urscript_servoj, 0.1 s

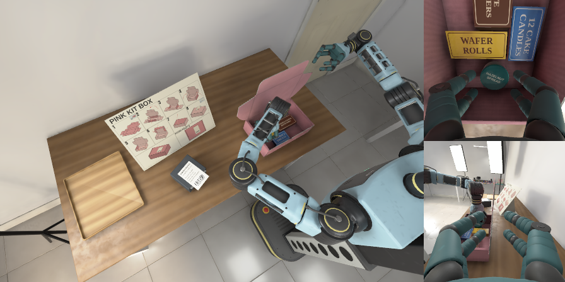R joints 71 41 -49 48 144 -93 6, 585 -208 278, -3 99 -11, 100 3 7, 32, tips 19 -24 131, 19 24 131, -19 24 131, -19 -23 131. L joints 78 33 -82 98 79 -93 66, 474 100 57, 0 0 -100, -100 -3 0, 61, tips 19 39 131, 19 -38 131, -19 -38 131, -19 37 131. Torso joints 629. Base. Camera 220 537 898, 36 -21 -91, -47 -88 1
servoj([1.2398, 0.7078, -0.8492, 0.8368, 2.5147, -1.6276, 0.1033]) # right
rq_move(183) # right
set_thumb([0.019, -0.024, 0.131]) # right
set_index([0.019, 0.024, 0.131]) # right
set_middle([-0.019, 0.024, 0.131]) # right
set_ring([-0.019, -0.023, 0.131]) # right
servoj([1.3529, 0.5737, -1.4225, 1.7081, 1.3870, -1.6186, 1.1500]) # left
rq_move(117) # left
set_thumb([0.019, 0.039, 0.131]) # left
set_index([0.019, -0.038, 0.131]) # left
set_middle([-0.019, -0.038, 0.131]) # left
set_ring([-0.019, 0.037, 0.131]) # left
set_torso([0.629])
set_base([0.000, 0.000, 0.0000])

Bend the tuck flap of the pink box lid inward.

rq_move(246) # right
set_thumb([0.019, -0.016, 0.129]) # right
set_index([0.019, 0.012, 0.128]) # right
set_middle([-0.019, 0.012, 0.128]) # right
set_ring([-0.019, -0.012, 0.128]) # right
servoj([1.4346, 0.5813, -1.3468, 1.7300, 1.4776, -1.7217, 1.1621]) # left
rq_move(115) # left
set_index([0.019, -0.039, 0.131]) # left
set_middle([-0.019, -0.039, 0.131]) # left
set_ring([-0.019, 0.038, 0.131]) # left
set_base([0.000, 0.000, 0.0002])
